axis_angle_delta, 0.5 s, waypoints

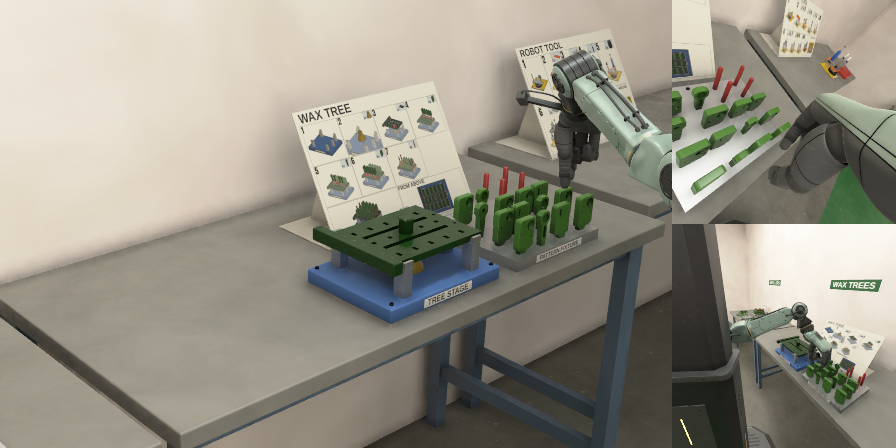R 67 -449 160, 0 2 -100, -63 -78 -2, 16, tips 19 31 149, 20 81 150, 8 53 90, -14 48 80. Base. Camera 1071 1332 863, -26 -89 -38, -96 28 2

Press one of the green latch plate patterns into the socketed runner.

position: 2.2 0.0 -1.2; rotation: -0.07 0.01 1.00 16.5; gripper: 0.0; thumb: 0.1 0.9 -0.2; index: 0.1 -1.1 -0.3; middle: 0.0 0.0 -0.2; ring: 0.0 0.1 -0.2
base: 0.0 0.0 0.0
